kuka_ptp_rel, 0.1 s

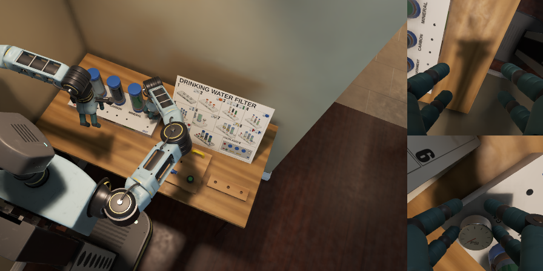R joints 87 17 -110 65 -84 70 81, 558 -96 63, 1 0 -100, -83 55 -1, 22, tips 19 -21 131, 19 17 130, -19 28 132, -19 -26 131. L joints 120 27 -95 115 -62 87 -74, 341 32 311, 0 -1 -100, -94 -33 0, 56, tips 19 36 130, 19 -36 131, -19 -36 131, -19 36 131. Torso joints 681. Base. Camera -35 -456 1322, 41 9 -91, 36 -93 8

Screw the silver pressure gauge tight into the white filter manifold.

R: PTP_REL {A1 0.45, A2 0.06, A3 -0.71, A4 0.62, A5 0.36, A6 -0.55, A7 5.02}
R: GRIP(30.7)
L: PTP_REL {A1 0.01, A2 -0.05, A3 0.01, A4 -0.07, A5 0.02, A6 0.03, A7 -0.01}
L: GRIP(56.0)
